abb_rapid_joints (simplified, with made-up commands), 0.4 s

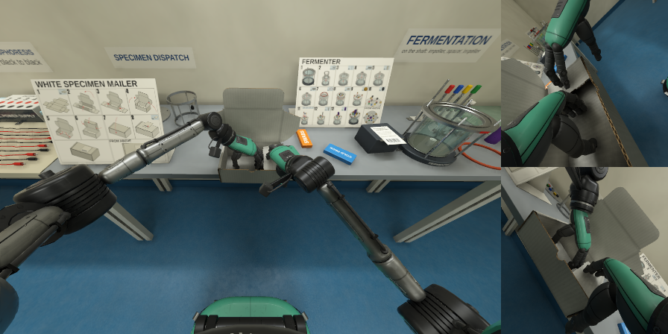R joints 20 25 -31 122 5 -68 16, 516 -89 880, 36 -6 -93, 87 40 31, 96, tips 16 -13 123, 22 99 126, 5 107 125, -12 107 122, -28 104 102. L joints 70 24 -68 69 90 -62 -54, 568 13 837, 7 -1 -100, -7 100 -1, 57, tips 14 -12 124, 21 -85 125, 4 -83 126, -12 -85 122, -27 -84 111. Torso joints 245. Base. Head 0 40. Camera 135 0 1297, 68 0 -73, 0 -100 0
T_ROB_R: MoveAbsJ [20.3,24.8,-30.7,121.8,4.6,-67.6,15.6], v10, fine, tool0;
T_ROB_R: g_MoveTo 96.0;
T_ROB_R: Set_thumb [15.6,-12.5,122.6];
T_ROB_R: Set_index [21.9,98.9,126.1];
T_ROB_R: Set_middle [4.6,106.9,125.2];
T_ROB_R: Set_ring [-12.3,107.2,121.7];
T_ROB_R: Set_little [-28.0,104.5,102.1];
T_ROB_L: MoveAbsJ [69.7,23.5,-68.1,68.8,90.1,-62.4,-53.7], v10, fine, tool0;
T_ROB_L: g_MoveTo 56.9;
T_ROB_L: Set_thumb [14.5,-11.9,123.8];
T_ROB_L: Set_index [21.0,-84.5,125.1];
T_ROB_L: Set_middle [4.4,-83.1,125.6];
T_ROB_L: Set_ring [-12.3,-84.8,121.8];
T_ROB_L: Set_little [-26.8,-83.7,110.7];
Set_torso [244.8];
Set_base [0.0,0.0,0.0];
Set_head [0.0,40.0];

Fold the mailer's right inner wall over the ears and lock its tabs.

T_ROB_R: MoveAbsJ [19.4,27.7,-29.5,122.0,9.4,-63.6,13.1], v30, fine, tool0;
T_ROB_R: g_MoveTo 89.3;
T_ROB_R: Set_thumb [14.6,-3.5,124.6];
T_ROB_R: Set_index [20.2,90.6,127.9];
T_ROB_R: Set_middle [3.6,103.9,125.2];
T_ROB_R: Set_ring [-12.3,104.2,121.7];
T_ROB_R: Set_little [-28.0,102.5,103.1];
T_ROB_L: MoveAbsJ [68.7,23.2,-67.9,67.5,90.7,-61.6,-55.5], v20, fine, tool0;
T_ROB_L: g_MoveTo 58.5;
T_ROB_L: Set_thumb [14.7,-10.6,124.3];
T_ROB_L: Set_index [21.0,-83.3,125.8];
T_ROB_L: Set_middle [4.4,-84.7,125.6];
T_ROB_L: Set_ring [-12.3,-85.2,121.9];
T_ROB_L: Set_little [-27.2,-87.5,109.2];
Set_base [-0.1,0.0,0.0];
